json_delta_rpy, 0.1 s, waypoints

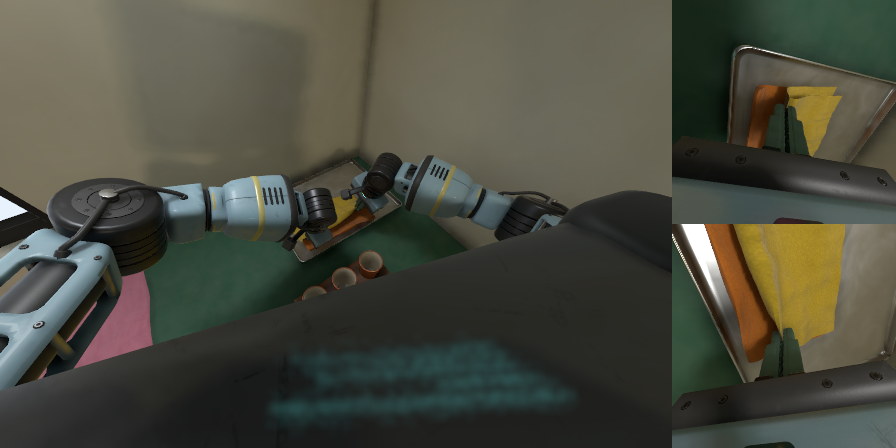R 546 -233 44, 32 11 -94, 89 31 34, 2. L 483 -52 44, 33 11 -94, 89 30 34, 2. Base. Camera 114 -21 608, 56 -17 -81, -29 -96 0

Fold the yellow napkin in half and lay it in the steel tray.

{"right": {"position": {"x": -17.4, "y": -5.3, "z": -11.2}, "rotation": {"roll": 0.1, "pitch": 0.0, "yaw": 0.0}, "grip": 0.00}, "left": {"position": {"x": -18.5, "y": -5.5, "z": -11.0}, "grip": 0.01}, "base": {"forward": 0.2, "left": -0.4, "turn_left": 0.0}}
